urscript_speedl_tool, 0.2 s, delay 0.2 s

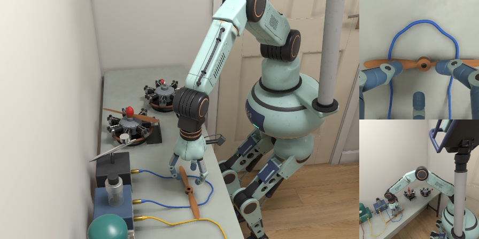R 29 753 802, 0 100 2, -32 2 -95, 50, tips 0 -33 146, 29 16 147, -29 16 147. Base. Camera 1618, 0 57 82, 100 0 0

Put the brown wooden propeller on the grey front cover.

speedl(in_tool([0.000, 0.000, 0.000, 0.00, 0.00, 0.00]), a=5)
rq_move(164)
set_thumb([0.000, 0.000, 0.000])
set_index([0.000, 0.000, 0.000])
set_middle([0.000, 0.000, 0.000])
set_base([0.000, 0.000, 0.00])
